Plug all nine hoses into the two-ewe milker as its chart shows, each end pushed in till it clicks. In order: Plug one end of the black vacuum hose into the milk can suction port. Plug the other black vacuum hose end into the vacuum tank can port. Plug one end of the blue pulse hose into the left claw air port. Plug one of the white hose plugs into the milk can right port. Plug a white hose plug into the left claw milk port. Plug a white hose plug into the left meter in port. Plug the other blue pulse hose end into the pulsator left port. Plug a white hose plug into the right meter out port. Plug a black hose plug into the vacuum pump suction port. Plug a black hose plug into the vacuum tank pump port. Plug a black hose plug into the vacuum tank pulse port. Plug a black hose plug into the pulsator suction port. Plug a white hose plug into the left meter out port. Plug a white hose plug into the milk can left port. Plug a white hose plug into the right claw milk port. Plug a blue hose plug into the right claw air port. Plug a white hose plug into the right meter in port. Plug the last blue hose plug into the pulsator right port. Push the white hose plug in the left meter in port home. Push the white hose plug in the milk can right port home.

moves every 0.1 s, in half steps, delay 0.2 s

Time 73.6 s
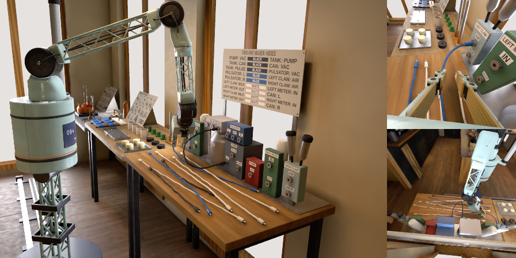C514 R483642720485571569598500520034e475467660

R527548528
R520546523500504498500
R509542517
R502530510
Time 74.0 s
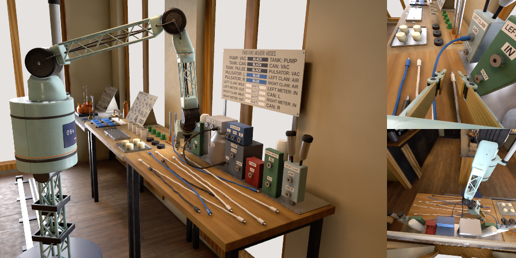C514 R488652725485571569598501520031e478478665

R499522506
R501512504
hold
hold
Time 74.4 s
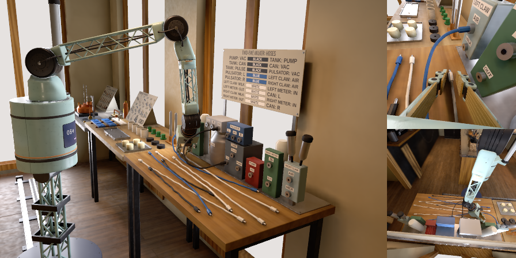C514 R489658728486571569598501519031e479482667

hold
hold
R500500500500500500469
hold
hold
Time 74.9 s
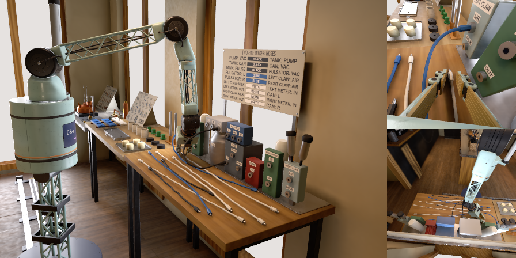C514 R489658728487571569598500519031e479482667

hold
hold
hold
hold
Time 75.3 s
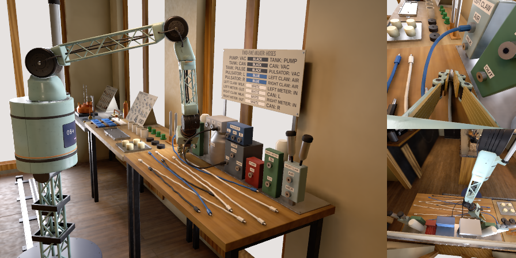C514 R489658728487571569598500519014e479482667

hold
R499474492
R499446480500504500500
R491422465500516500500
R483414458500526500500
R479410453500530502500
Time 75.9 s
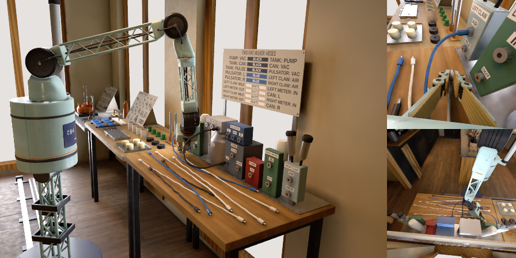C514 R488651725490571569599500515014e476471663

R478408449498532502500
R484410448501534504500
R486412448501536504500
R494416446500536502500
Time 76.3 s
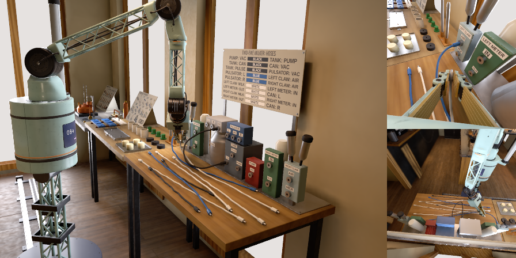C514 R484631714509572569599499489014e467449654

R502420447500536502500
R514426445500534502500
R530434443500536500500
R548448442500536500500
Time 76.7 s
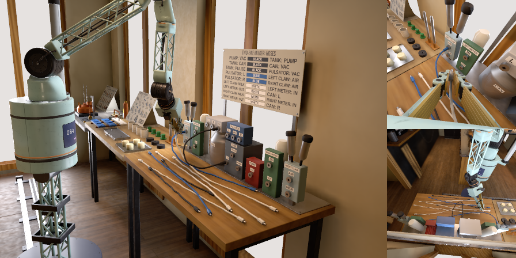C514 R483612701527572564592500461014e456431647

R564466444500538500500
R577484450502538498500
R580496455499540496500
R571502459499540496500
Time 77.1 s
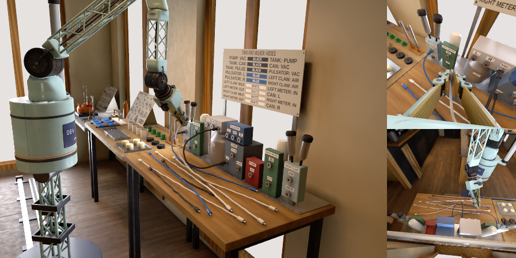C514 R494602689542572555579501438014e451424642

R555502465497538496500
R545502477497534496500
R541504490498528498500
R536508500498518498500
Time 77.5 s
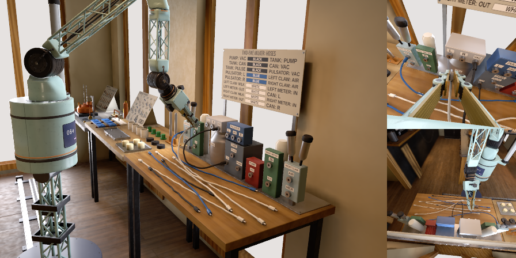C514 R508602680556571543559501420014e451425645

R530508510
R518506511498502498500
hold
hold
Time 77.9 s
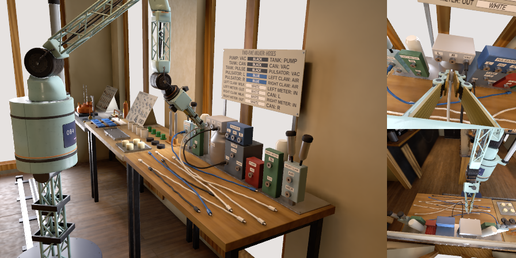C514 R514604681561571536551500414014e453426650

hold
hold
hold
R502500502
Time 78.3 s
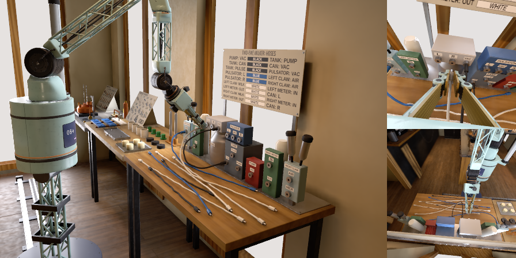C514 R515604681561571536551500414014e453426650

R516500512500502500500
R530498522
R530500522498502500500
R518502511
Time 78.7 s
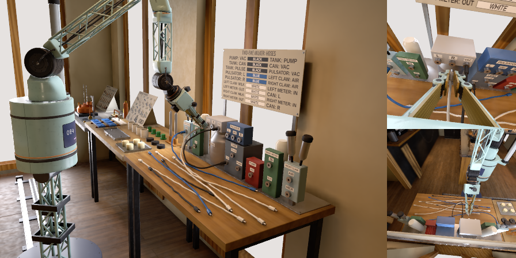C514 R518604683561571536550500413014e453427653

R513502506
R515502508
R518502511
R520500513
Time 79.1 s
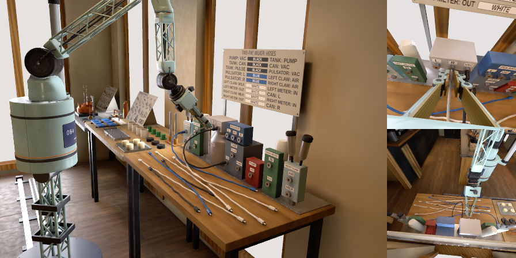C514 R521604685561571535550500413014e453427655

R524500514
R527500516
R526498514
R518498509
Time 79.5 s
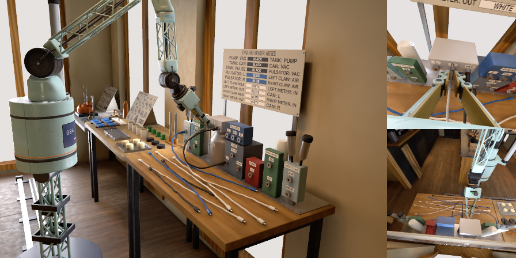C514 R524605687560573534549500413014e453427657

R509500505
R502500500
R500498498
R500498498502500500500
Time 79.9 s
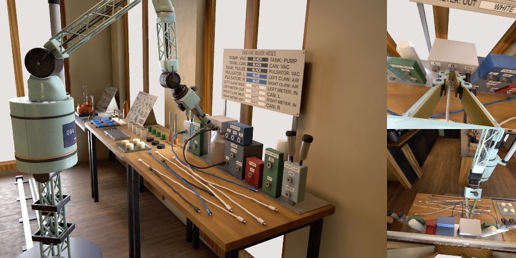C514 R524605687561571534549499413014e453428657

hold
hold
hold
R498498500500500500514
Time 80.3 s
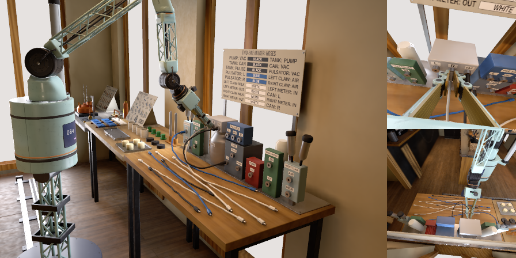C514 R524605687562571534549499413013e453428657

hold
hold
hold
hold
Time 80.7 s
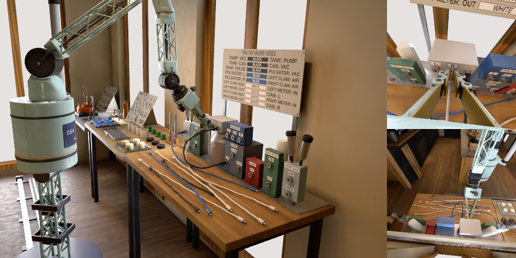C514 R523604687562571534549499413025e453427657

hold
R491494493
R473484484
R449472482500494500500
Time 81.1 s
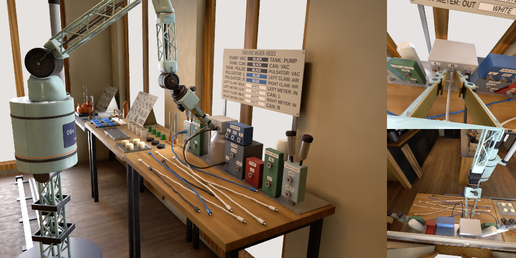C514 R523604686562571534549499413028e453427656

R430464491502488500500
R423466510502478502500
R422472530500470502500
R422482542500464502500
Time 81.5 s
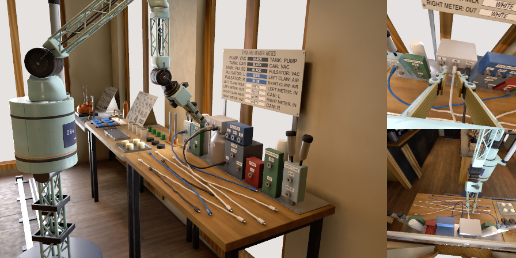C514 R509597685559571539556499417028e447420651

R424492544502462502500
R427502542503460504500
R431510541503460504500
R435518538503460504500
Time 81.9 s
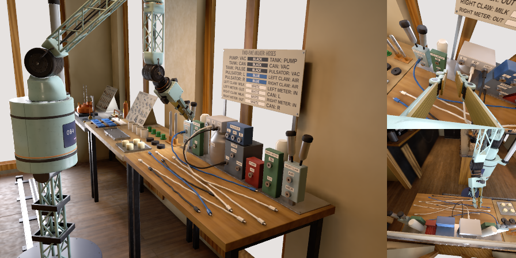C514 R492594693547571552575498434028e444416650

R439524538502460502500
R443530537504460501500
R445534535503462504500
R448540532503462504500
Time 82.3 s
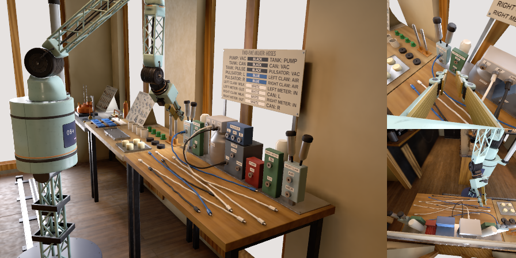C514 R479599702531571563590498457028e448421649

R452544532503460504500
R456548529502462502500
R458548529500462502500
R460550528500462502500
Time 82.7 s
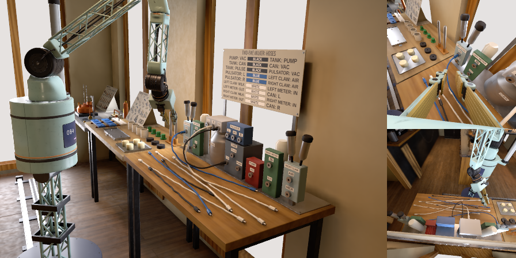C514 R469608709513571569599499483028e455430650

R462554526500462502500
R464554526500464502500
R465552526500464502500
R467554523500464500500
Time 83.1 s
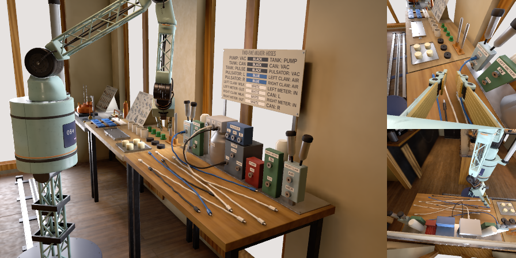C514 R460620715492571570599500511028e463442655

R471556523498466500500
R473554522498466500500
R473552520500466500500
R476548516500470500500
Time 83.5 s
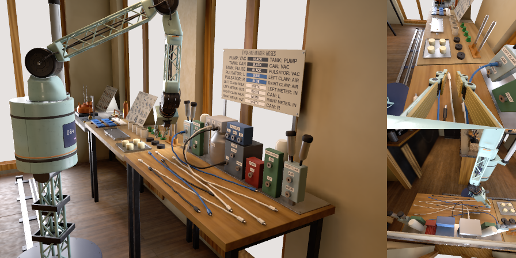C514 R453632720473571565593500538028e469454664

R480540515498476500500
R484530513498482498500
R489522508498486498500
R494514503500492500500
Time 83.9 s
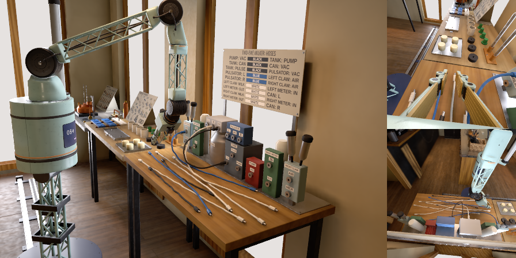C514 R449641723461571559583500555028e472464672

R498506502500498500500
hold
R500498500
hold
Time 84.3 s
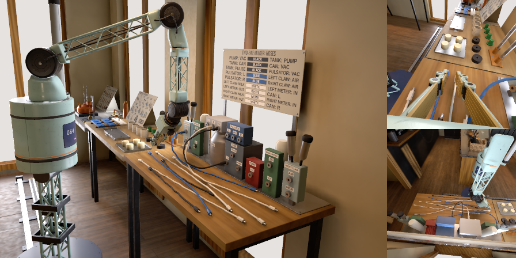C514 R448643724459571558581500558028e473465673

R503506506
R506522515500504500500
R510538525500506500500
R512546528500508500500
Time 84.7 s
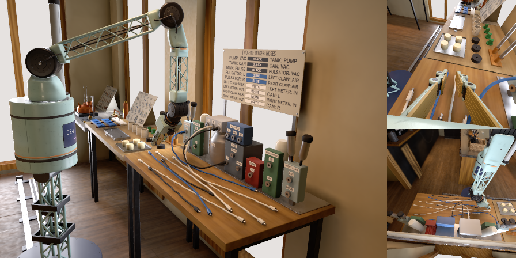C514 R449645725459571558582500557028e473467675

R510546527500508498500
R503542520
R498534512
R499524506
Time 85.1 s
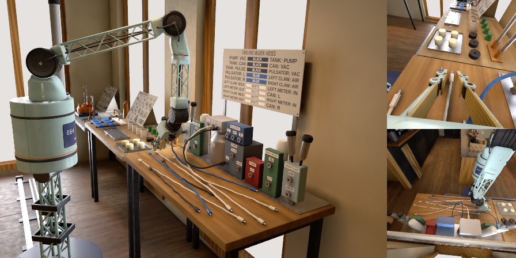C514 R450655731461571559584501554028e476477679

R498516502
hold
hold
hold
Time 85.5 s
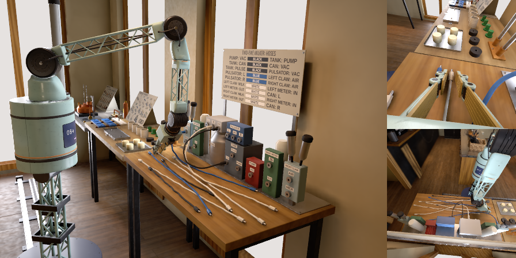C514 R450659732462571560584500554028e477481680

hold
hold
R500500500500500500472
hold
hold
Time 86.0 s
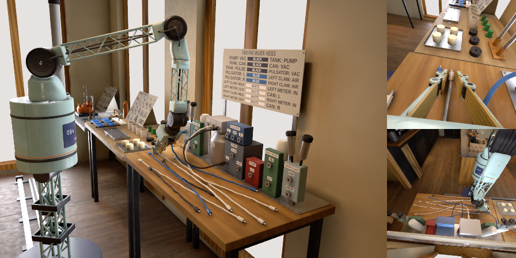C514 R450658732462571560584500554028e476480680

hold
hold
hold
hold
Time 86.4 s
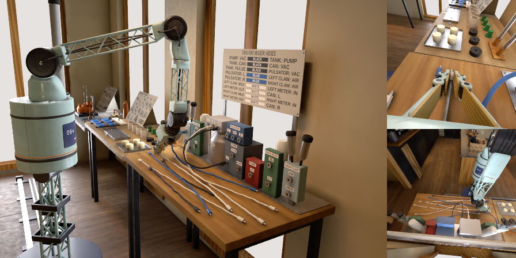C514 R450658732462571560584500554013e477480680

hold
R504474497500502500500
R503448495502504498500
R491428507505512493500
R476424526510520488500
R473430536512524486500
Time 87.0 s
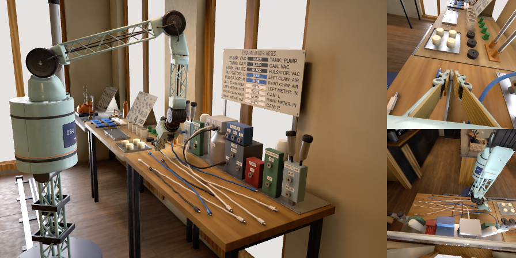C514 R450649732467571562587497549013e474470679

R476442540514524486500
R483452545514524486500
R489456546512526484500
R493464548511530482500
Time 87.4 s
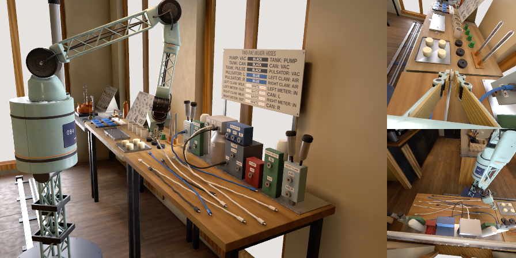C514 R445635741489569571593483532013e468459684

R497472547509530480500
R505480544507530479500
R506484542505532479500
R510490541503532479500
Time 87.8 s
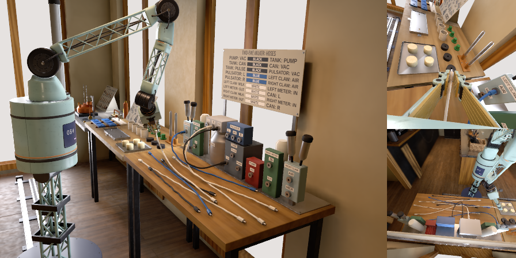C514 R444628750514566574594469510013e463459699

R512496539501534480500
R515500532501534480500
R517502530499536478500
R518506528497536478500
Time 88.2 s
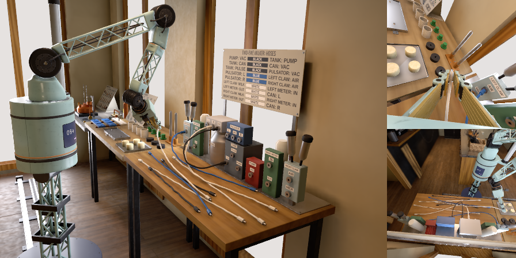C514 R447627758538562568590457489013e455465722

R518508524495538479500
R521510519493538481500
R521512515491540481500
R520514509491540481500
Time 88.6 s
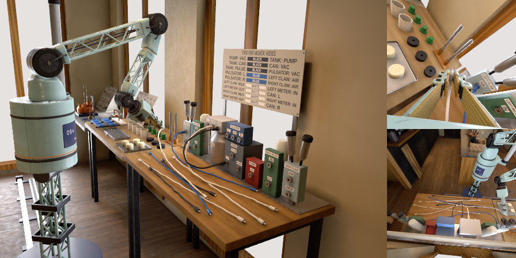C514 R451628762560558555579446471013e440473749

R519516507489540483500
R522518501488542486500
R518518499488542486500
R519520493486542488500
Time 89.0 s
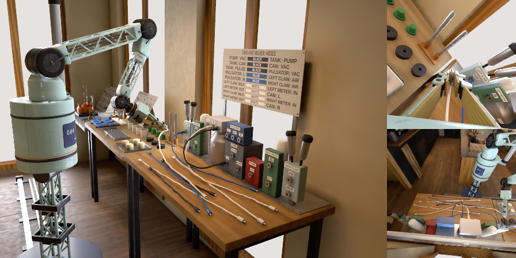C514 R457631763577553535563436456013e421478770

R519520491486540490500
R518518487487540492500
R518520483489538494500
R525528478491532495500
